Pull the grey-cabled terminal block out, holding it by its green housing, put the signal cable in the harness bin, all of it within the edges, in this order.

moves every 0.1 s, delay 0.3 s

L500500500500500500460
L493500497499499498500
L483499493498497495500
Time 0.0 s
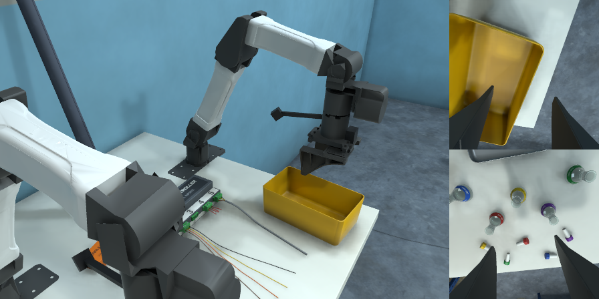C530 R472624329499600502553498585075 L549626453498600499552502585075

L466499489498496493500
L448495486497495491500
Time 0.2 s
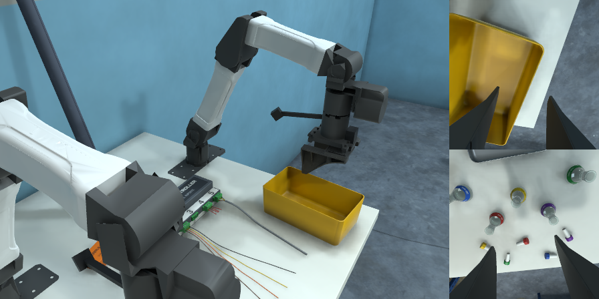C530 R472624329499600502553498585075 L549626453498600499552502585051

L437491482496495490500
L431491482495495490500
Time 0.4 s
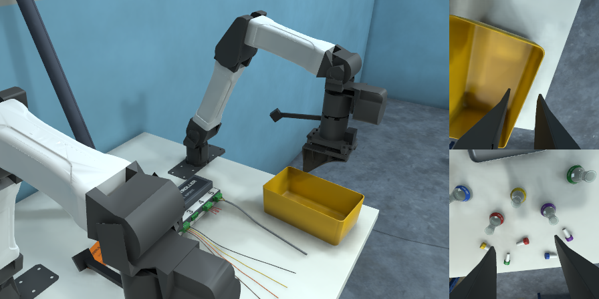C530 R472624329499600502553498585075 L547628453498600499552502586035

L429494484496493491500
L430498486496493492500
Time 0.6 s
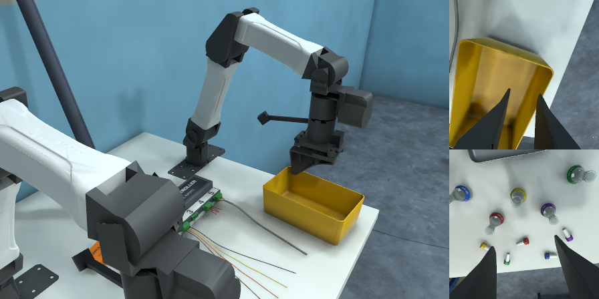C530 R472624329499600502553498585075 L541628452499600500552501586035

L434504486496493492500
L440510486495493492500
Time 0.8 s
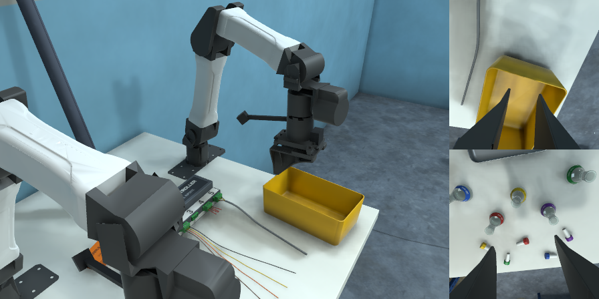C530 R472624329499600502553498585075 L528626449503600497553501585035

L450518485495494493500
L462526485494495494500
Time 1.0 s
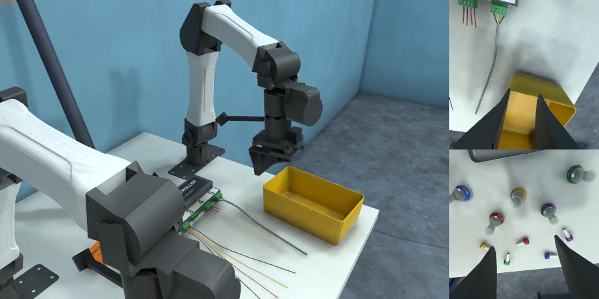C530 R472624329499600502553498585075 L517626447505600496553501585035

L475529489497497496500
L484529496500498497500
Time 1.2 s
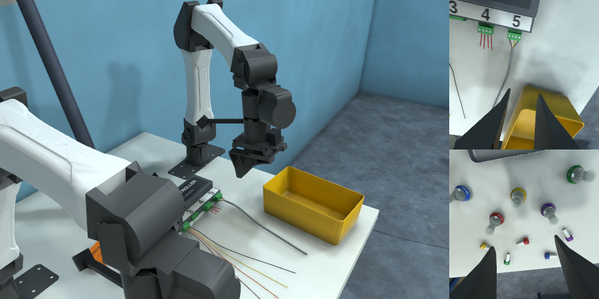C530 R472624329499600502553498585075 L507627445508600495553500585035

L492522499501499498500
L497515500
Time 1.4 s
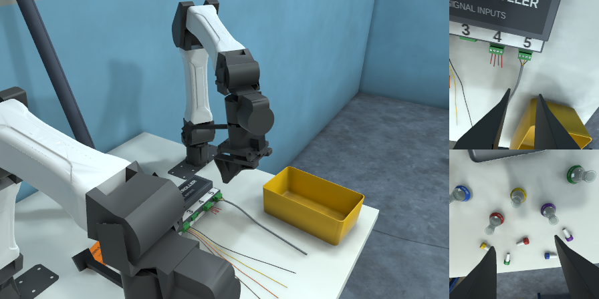C530 R472624329499600502553498585075 L502629444508599494553500584035

hold
hold
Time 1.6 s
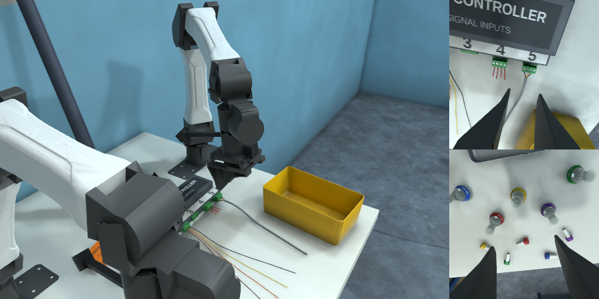C530 R472624329499600502553498585075 L498634444509599495553500584035

L500507500
L499516501500500502500
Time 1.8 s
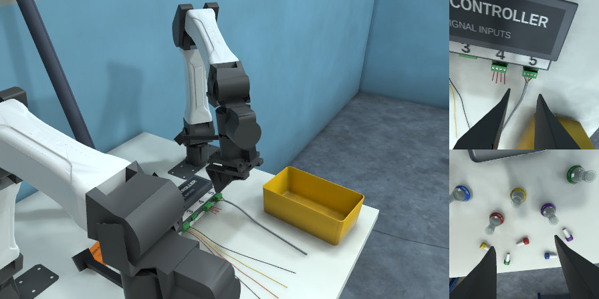C530 R472624329499600502553498585075 L497636444509599495554500584035

L498525503499501505500
L498531504499501506500
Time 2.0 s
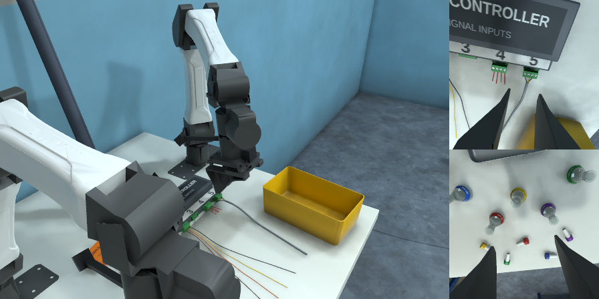C530 R472624329499600502553498585075 L497636443509599494553500585035

L498532504500501505500
L497528504501501504500
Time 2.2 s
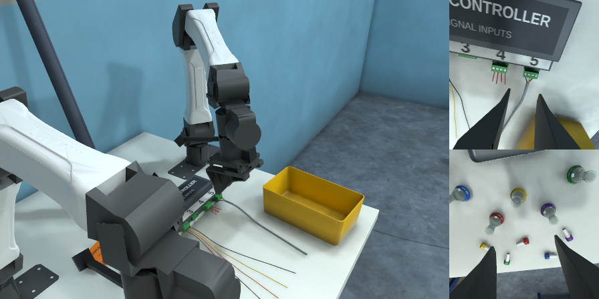C530 R472624329499600502553498585075 L497636443509599494553500585035

L496522503501501503500
L496516503
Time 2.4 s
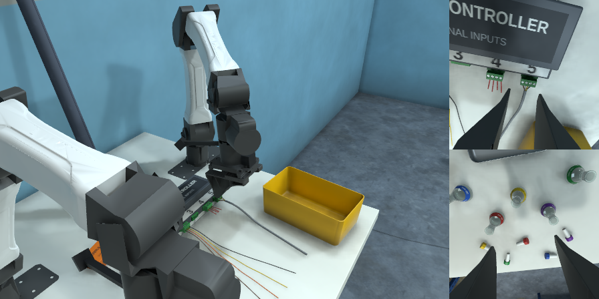C530 R472624329499600502553498585075 L497641445507600495553501585035

hold
hold
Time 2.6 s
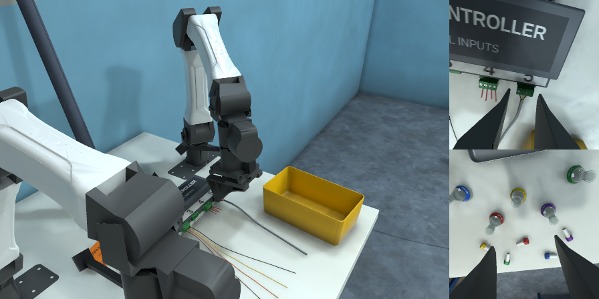C530 R472624329499600502553498585075 L496644446505600496553501585035

hold
L498505501500501502465
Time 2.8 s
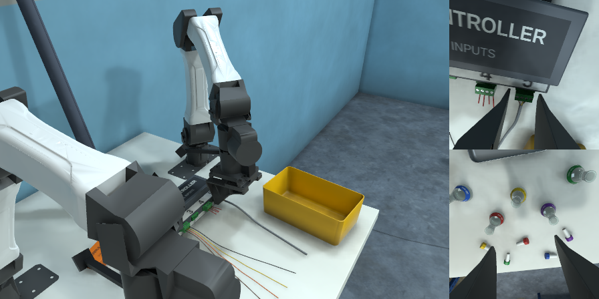C530 R472624329499600502553498585075 L496646446505600496553501585035

hold
L497505502
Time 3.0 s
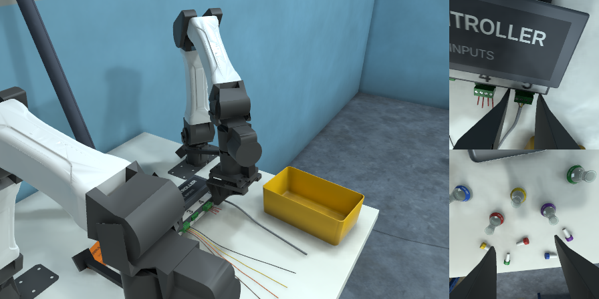C530 R472624329499600502553498585075 L496646446505600496553501585035

hold
L499505501501500501500
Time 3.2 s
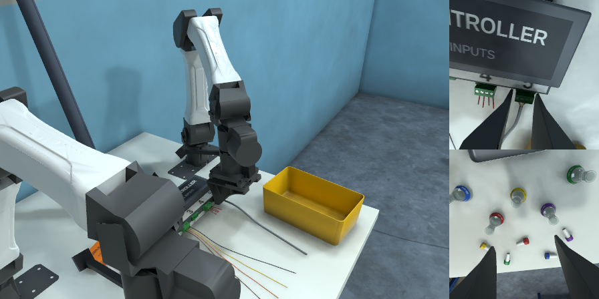C530 R472624329499600502553498585075 L496646446505600495553501585020

L509501491496500496500
L520497479491499491500
L530493468487498486500
L540490457482497482500
L550485446477496477500
L561480435473494473500
L571474425468493468500
L580467416464492464500
L590459406459490459500
L596453400456489456500
L588459408460490460500
L576467419465492465500
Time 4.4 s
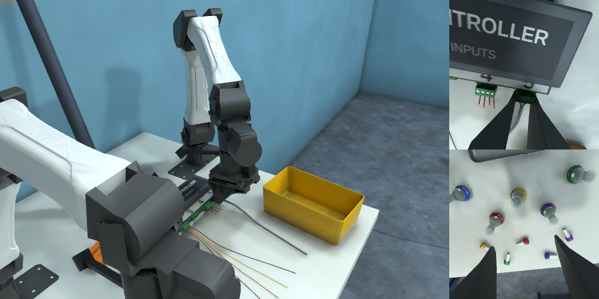C530 R472624329499600502553498585075 L497646445506600494552502585019

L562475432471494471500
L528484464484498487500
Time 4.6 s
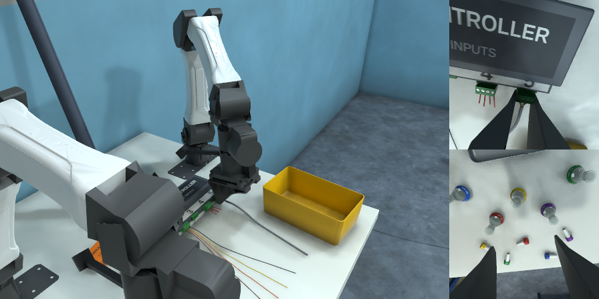C530 R472624329499600502553498585075 L498646444507600494552502585019

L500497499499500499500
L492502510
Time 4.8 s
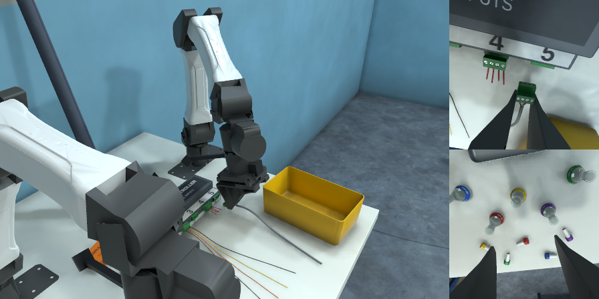C530 R472624329499600502553498585075 L508644434524595480550506586019

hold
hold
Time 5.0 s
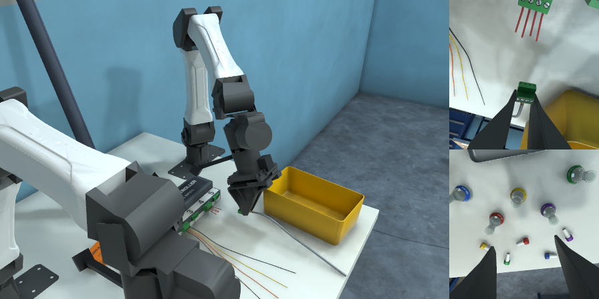C530 R472624329499600502553498585075 L512641428531591472550510586020

hold
L496497506502501501500
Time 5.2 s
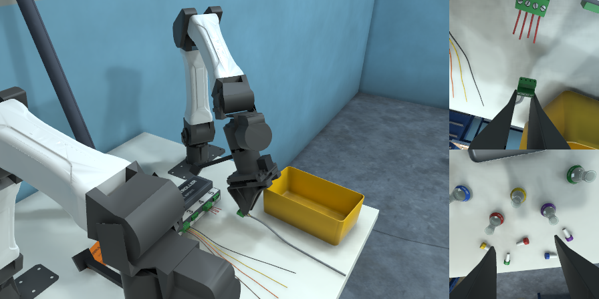C530 R472624329499600502553498585075 L512642429530592473550509586019

L491483511504503502500
L487465518506505504500
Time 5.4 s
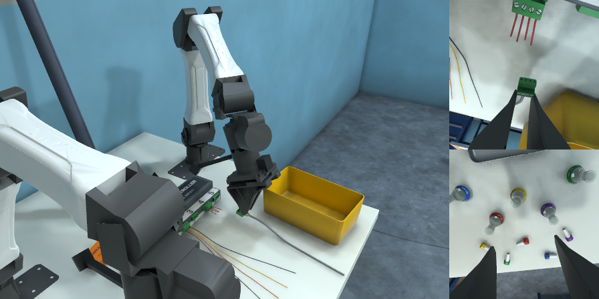C530 R472624329499600502553498585075 L511642429529592474550509586019

L486443524507506504500
L489423527506507504500
L494415533506509504500
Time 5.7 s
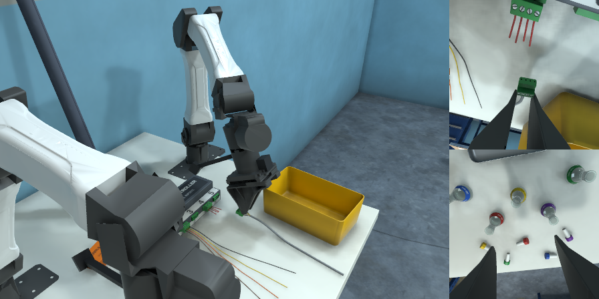C530 R472624329499600502553498585075 L511642430529592475550508586019

L498418543507510505500
L503428552509511505500
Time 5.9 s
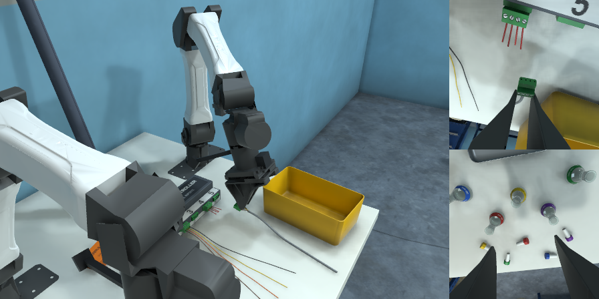C530 R472624329499600502553498585075 L510638433527594478551505586019

L508439558509512505500
L513452560507513503500
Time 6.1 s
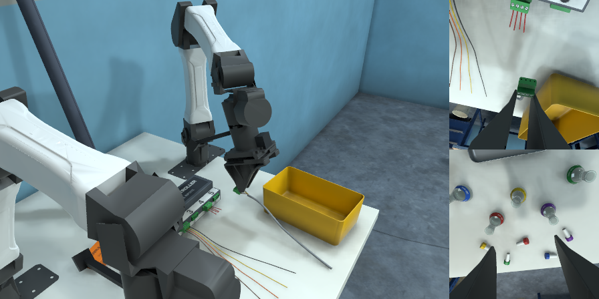C530 R472624329499600502553498585075 L510626433527593476553506585019

L517464559504513502500
L518477552502508501500
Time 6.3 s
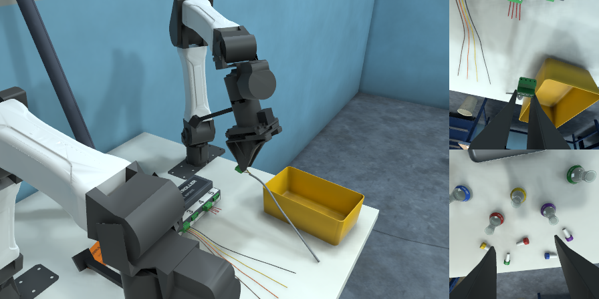C530 R472624329499600502553498585075 L512615438526594476555506583019

L516486541501504501500
L509491524500503501500
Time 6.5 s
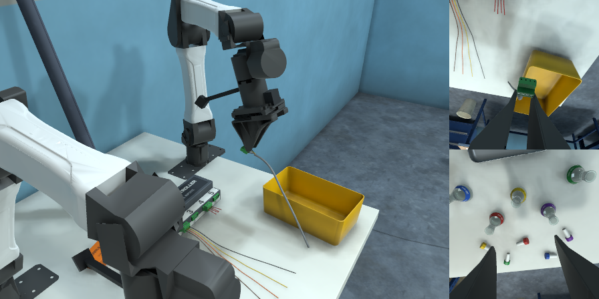C530 R472624329499600502553498585075 L515607444525595479557504582019

L504493511499503500500
L500493504
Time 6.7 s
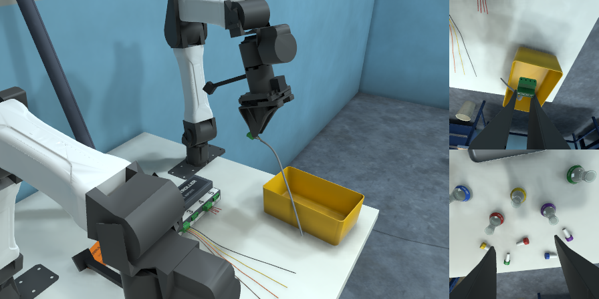C530 R472624329499600502553498585075 L518604453524595480558503581019

hold
L499492500497502499500
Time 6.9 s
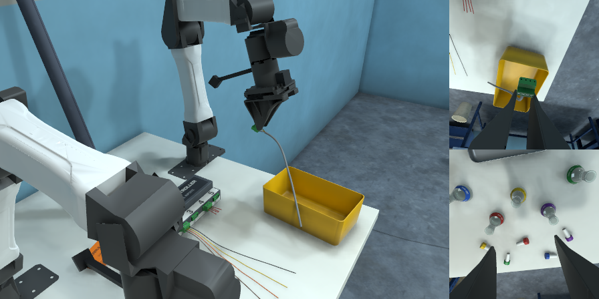C530 R472624329499600502553498585075 L520603458523595481558502582019

L505484497495500494500
L510475493492498488500
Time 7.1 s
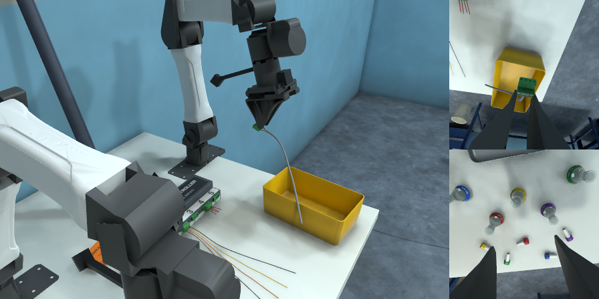C530 R472624329499600502553498585075 L521603459523596482558502581019

L514465490489497483500
L516457487486497480500
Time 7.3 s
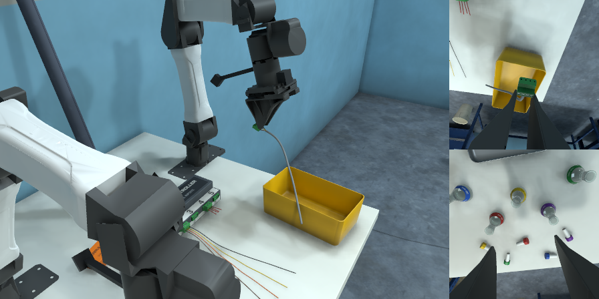C530 R472624329499600502553498585075 L521603459523596481559502581019

L516456487486497480500
L515459487487497482500
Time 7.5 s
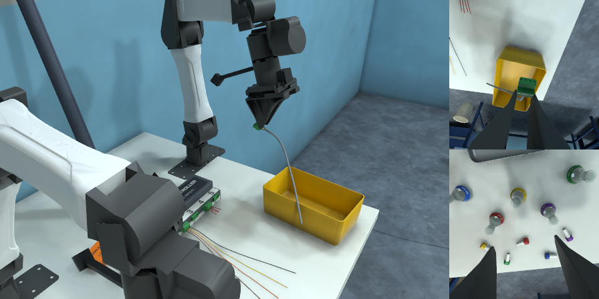C530 R472624329499600502553498585075 L521602459525595480559502581019

L512467490489497486500
L509475492491498489500
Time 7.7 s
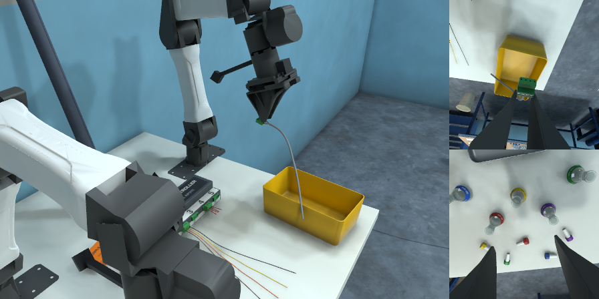C530 R472624329499600502553498585075 L523597457532592475558501581019

L507481495
hold
